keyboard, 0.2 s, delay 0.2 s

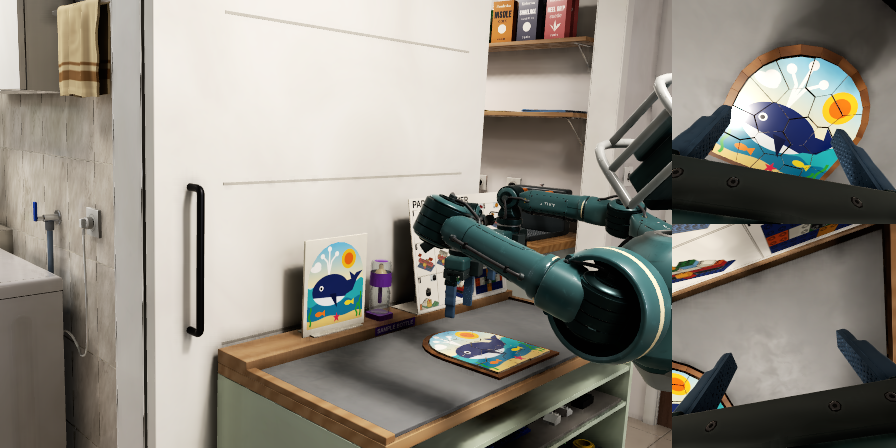R 476 390 1786, 0 100 2, 78 -1 63, 110. L 296 406 1484, 0 100 1, 49 -1 87, 110. Base. Camera 520, 1 15 99, 100 -4 0

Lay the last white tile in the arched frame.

L> a24 r21 s25 e2
